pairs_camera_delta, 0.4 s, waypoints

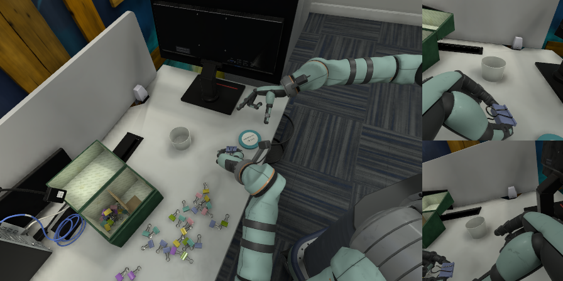R 124 -80 698, -48 87 8, -76 -46 45, 59, tips 12 -10 103, 12 88 104, 6 37 62. L 60 32 701, 20 -29 93, 98 1 -20, 15, tips 13 -19 105, 13 -56 106, 6 -38 54. Camera 676, -11 -55 -83

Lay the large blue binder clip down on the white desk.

R: position x=+0 y=+2 z=+2 grip=+1 thumb thumb_x=+0 thumb_y=-1 thumb_z=+0 index index_x=+0 index_y=+2 index_z=+0 middle middle_x=+0 middle_y=+0 middle_z=+0 | L: position x=-12 y=+22 z=+2 rotation rx=-5.5 ry=-8.8 rz=-12.8 grip=-15 thumb thumb_x=+1 thumb_y=-8 thumb_z=-2 index index_x=+1 index_y=+8 index_z=-2 middle middle_x=+0 middle_y=+0 middle_z=+0
